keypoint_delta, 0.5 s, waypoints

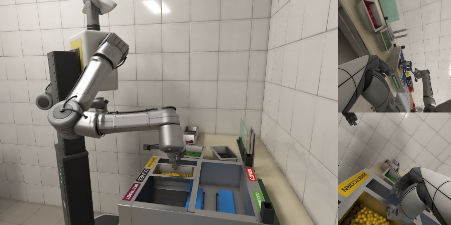R 23 374 797, 7 94 33, 19 -34 92, 31, tips 15 27 134, 26 73 135, 6 74 135, -11 44 71. L -334 275 1164, 3 -24 -97, -90 -43 8, 104, tips 9 10 133, 25 -112 135, 6 -113 135, -11 -113 131. Base. Camera 490, 0 21 98, 100 1 0

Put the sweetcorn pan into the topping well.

R512500544501497510499498501t500502500i500500500m501500500r500500500 L500500500500500500500500500t500500500i500500500m500500500 B500500500
